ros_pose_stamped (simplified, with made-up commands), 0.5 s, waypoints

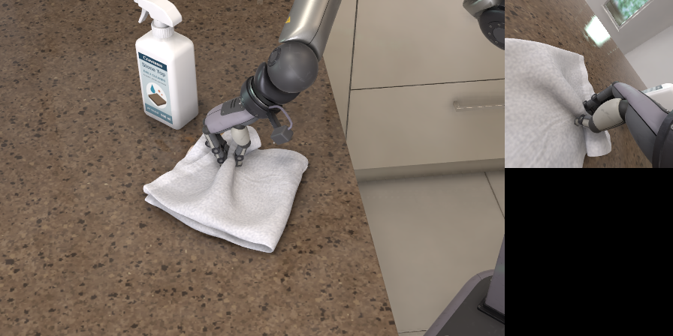R 473 -411 20, 0 -1 -100, 50 -87 1, 6, tips 11 22 105, 18 41 105, 2 41 106, -11 39 102. Camera 1166 227 891, -56 -47 -69, -63 77 -1
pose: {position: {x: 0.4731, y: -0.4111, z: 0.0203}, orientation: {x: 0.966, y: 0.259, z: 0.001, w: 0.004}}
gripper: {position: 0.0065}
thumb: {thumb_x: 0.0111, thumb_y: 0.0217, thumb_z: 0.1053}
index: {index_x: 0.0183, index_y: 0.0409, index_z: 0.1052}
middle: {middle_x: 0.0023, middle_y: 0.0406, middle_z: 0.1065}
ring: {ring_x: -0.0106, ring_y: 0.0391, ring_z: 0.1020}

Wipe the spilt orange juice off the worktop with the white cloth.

pose: {position: {x: 0.4985, y: -0.4708, z: 0.0185}, orientation: {x: 0.966, y: 0.258, z: 0.000, w: 0.002}}
gripper: {position: 0.0005}
thumb: {thumb_x: 0.0182, thumb_y: 0.0668, thumb_z: 0.0821}
index: {index_x: 0.0146, index_y: 0.0172, index_z: 0.0912}
middle: {middle_x: 0.0054, middle_y: 0.0262, middle_z: 0.0981}
ring: {ring_x: -0.0092, ring_y: 0.0338, ring_z: 0.0990}
